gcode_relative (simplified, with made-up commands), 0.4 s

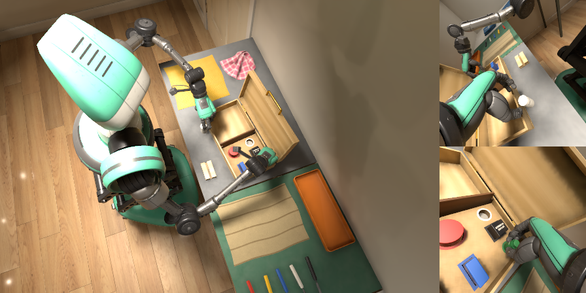R 529 -225 56, 0 1 -100, 86 51 1, 12, tips 15 32 124, 25 56 125, 6 63 125, -10 43 56, -22 41 51. L 346 24 100, 0 -1 -100, -5 100 -1, 48, tips 15 -15 124, 24 -78 126, 6 -78 126, -10 -40 66, -21 -39 60. Base. Camera 210 -546 1230, 13 35 -93, 94 -34 0

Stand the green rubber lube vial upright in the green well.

T1 G91 G1 X-0.2 Y0.1 Z-7.1 A0.0 B0.0 C0.0 S0.1
T2 G91 G1 X0.0 Y0.0 Z0.0 A0.0 B0.0 C0.0 S48.4
